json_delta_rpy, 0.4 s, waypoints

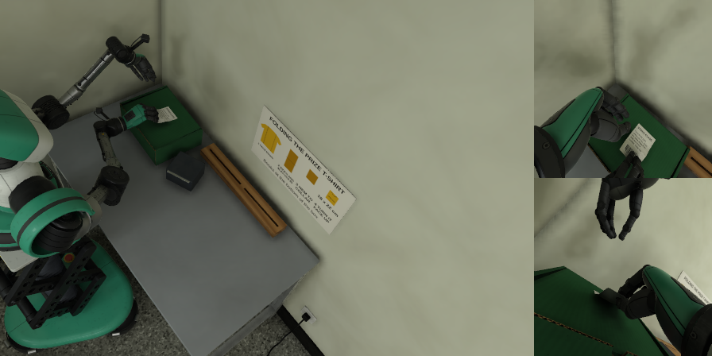R 601 156 142, 80 -14 -59, 58 -9 81, 0, tips 15 40 123, 21 51 125, 4 52 124, -12 46 120, -28 49 109. L 657 232 259, 27 -55 -79, -55 -76 35, 7, tips 15 -37 124, 21 -59 125, 4 -60 125, -12 -58 121, -28 -60 110. Base. Camera -82 -816 1534, 50 27 -82, 70 -69 19

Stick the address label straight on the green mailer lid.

{"right": {"position": {"x": -3.0, "y": 0.3, "z": -9.9}, "rotation": {"roll": -0.1, "pitch": 1.4, "yaw": 0.0}, "thumb": {"thumb_x": 1.3, "thumb_y": 10.9, "thumb_z": -4.7}, "index": {"index_x": -0.8, "index_y": -9.8, "index_z": -4.1}, "middle": {"middle_x": 0.2, "middle_y": -4.0, "middle_z": -2.0}, "ring": {"ring_x": -0.3, "ring_y": 0.3, "ring_z": 0.1}, "little": {"little_x": 0.0, "little_y": 0.6, "little_z": 0.0}}, "left": {"position": {"x": 12.3, "y": -31.5, "z": -44.4}, "rotation": {"roll": 1.6, "pitch": 3.0, "yaw": -7.8}, "grip": 0.01, "thumb": {"thumb_x": -0.1, "thumb_y": -0.6, "thumb_z": -0.3}, "index": {"index_x": 0.0, "index_y": 1.9, "index_z": -0.3}, "middle": {"middle_x": 0.0, "middle_y": 3.3, "middle_z": -0.1}, "ring": {"ring_x": 0.0, "ring_y": 1.2, "ring_z": 0.0}, "little": {"little_x": 0.4, "little_y": 3.9, "little_z": 0.0}}, "base": {"forward": -0.1, "left": 0.0, "turn_left": 0.0}}
